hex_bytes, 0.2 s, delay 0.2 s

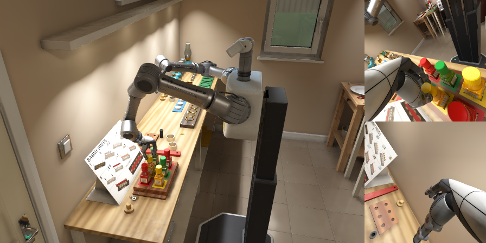R -236 752 1795, 0 100 0, -96 0 -28, 104, tips 9 -10 133, 25 112 135, 6 113 135, -11 113 131. L -182 918 1296, 0 100 0, -70 0 -71, 23, tips 15 -28 134, 27 -67 136, 6 -68 135, -11 -47 60. Base. Camera 1915, 0 48 88, 100 0 0

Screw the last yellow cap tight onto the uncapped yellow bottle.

800800800800800800000800800800800800800800800800800800800800800800800800800EB48008008008008008008077F780D800800800800800800
